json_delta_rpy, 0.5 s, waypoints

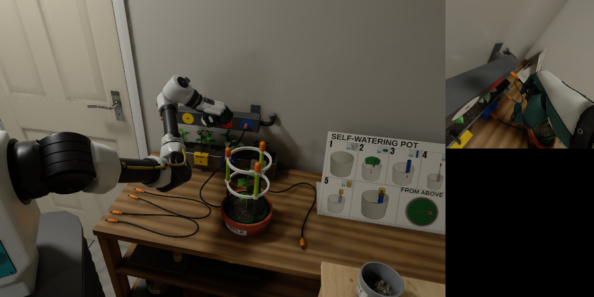R 412 -654 255, 1 -25 -97, -32 -92 23, 12, tips 18 28 106, 17 66 108, 6 44 74, -10 40 66, -21 39 59. Base. Camera -561 -291 823, 79 -30 -54, -36 -93 0

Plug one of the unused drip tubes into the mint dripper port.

{"arm": {"position": {"x": 29.7, "y": 152.5, "z": -73.2}, "rotation": {"roll": 5.0, "pitch": -4.0, "yaw": 31.8}, "thumb": {"thumb_x": 0.0, "thumb_y": 0.1, "thumb_z": 0.0}, "index": {"index_x": 0.0, "index_y": -0.1, "index_z": -0.1}, "middle": {"middle_x": 0.0, "middle_y": 0.1, "middle_z": -0.6}, "ring": {"ring_x": -0.1, "ring_y": 0.2, "ring_z": -0.1}, "little": {"little_x": 0.5, "little_y": 0.0, "little_z": -0.2}}}
